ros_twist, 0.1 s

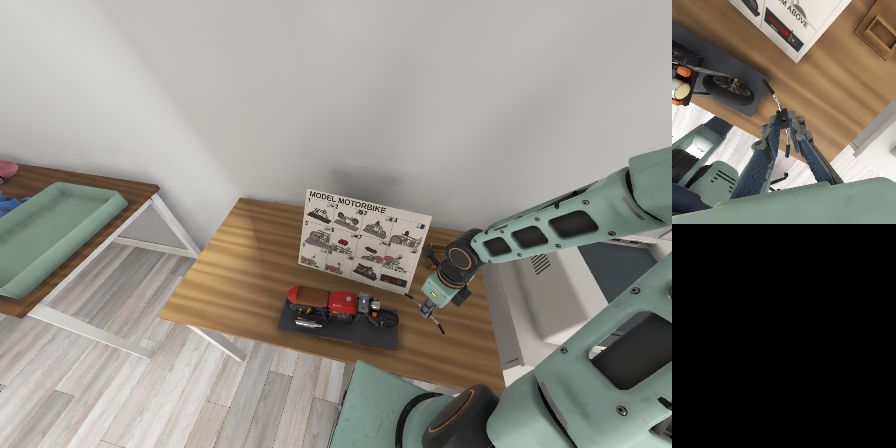R 324 25 151, -1 -1 -100, 85 -52 0, 17. Base. Camera -8 164 803, 60 25 -76, 38 -92 0

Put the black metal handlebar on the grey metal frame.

twist: {linear: {x: -0.023, y: 0.237, z: 0.148}, angular: {x: -0.07, y: 0.00, z: -1.10}}
gripper: {position: 0.007}
cmd_vel: {linear: {x: 0.000, y: 0.000}, angular: {z: 0.00}}
